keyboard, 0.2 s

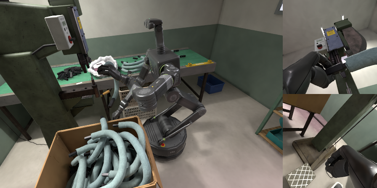R -349 1086 1052, -14 98 -10, -79 -18 -59, 0, tips 15 42 124, 21 51 126, 4 50 125, -12 51 122, -27 53 110. L -302 373 840, -99 7 14, 9 98 16, 14, tips 14 -30 124, 22 -58 125, 5 -61 125, -14 -64 121, -28 -56 110. Base. Camera 1494, -4 57 82, 100 7 0

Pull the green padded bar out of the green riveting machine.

L> x14
